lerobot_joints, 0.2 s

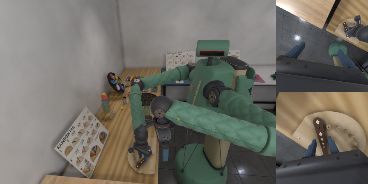R joints 88 -10 -99 81 -91 81 -132, 631 387 46, 0 0 -100, 69 -72 0, 38. L joints 9 100 10 112 106 -103 24, 556 616 382, 0 0 -100, 0 -100 0, 110. Torso joints 596. Base. Camera 668 1115 934, -5 -88 -47, -99 9 -7
{"right_j1.pos": 87.8, "right_j2.pos": -9.9, "right_j3.pos": -99.1, "right_j4.pos": 81.0, "right_j5.pos": -90.9, "right_j6.pos": 80.7, "right_j7.pos": -132.4, "right_grip.pos": 34, "left_j1.pos": 8.6, "left_j2.pos": 100.1, "left_j3.pos": 10.4, "left_j4.pos": 112.2, "left_j5.pos": 106.4, "left_j6.pos": -103.3, "left_j7.pos": 24.3, "left_grip.pos": 100, "t1.pos": 596.2, "forward.pos": 0.0, "left.pos": 0.0, "turn_left.pos": 0.0}

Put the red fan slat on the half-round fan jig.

{"right_j1.pos": 88.9, "right_j2.pos": -8.9, "right_j3.pos": -98.4, "right_j4.pos": 82.4, "right_j5.pos": -90.4, "right_j6.pos": 81.4, "right_j7.pos": -130.8, "right_grip.pos": 34, "left_j1.pos": 8.5, "left_j2.pos": 100.2, "left_j3.pos": 10.5, "left_j4.pos": 112.2, "left_j5.pos": 106.4, "left_j6.pos": -103.2, "left_j7.pos": 24.3, "left_grip.pos": 100, "t1.pos": 596.1, "forward.pos": 0.0, "left.pos": 0.1, "turn_left.pos": 0.0}
